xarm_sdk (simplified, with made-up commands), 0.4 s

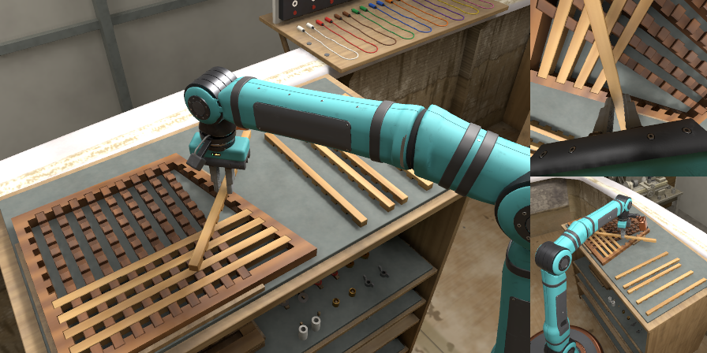R 584 425 94, 0 0 -100, 51 86 0, 17. Camera -143 564 788, 70 -22 -67, -32 -95 -2
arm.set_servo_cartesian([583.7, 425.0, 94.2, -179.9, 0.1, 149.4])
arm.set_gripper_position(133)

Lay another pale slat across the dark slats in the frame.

arm.set_servo_cartesian([560.3, 503.8, 94.7, -180.0, -0.3, 129.5])
arm.set_gripper_position(1)
